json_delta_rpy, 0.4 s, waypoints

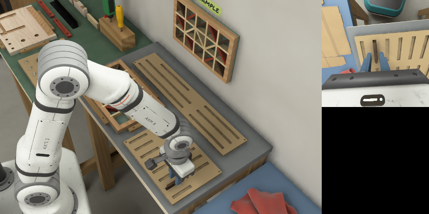R 445 -51 35, 0 0 -100, -27 96 0, 20. Camera 196 -602 1049, 23 62 -75, 94 -34 0

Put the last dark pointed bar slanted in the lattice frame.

{"arm": {"position": {"x": -0.5, "y": 0.5, "z": -20.1}, "rotation": {"roll": -0.3, "pitch": 0.3, "yaw": 0.4}}}
